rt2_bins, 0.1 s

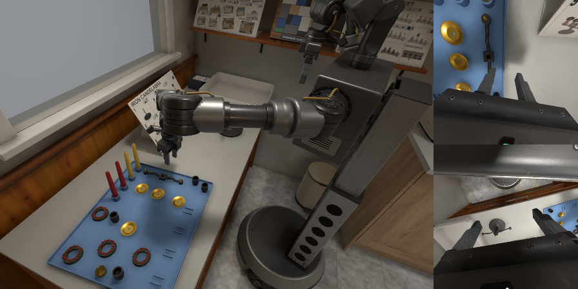R 210 14 462, 0 0 -100, -26 97 0, 110. L 539 408 92, 3 1 -100, 18 -98 0, 43. Base. Camera 0 866 766, 43 -64 -64, -79 -61 8

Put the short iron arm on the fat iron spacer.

0 128 128 128 128 128 128 0 128 139 123 128 131 139 156 128 128 128
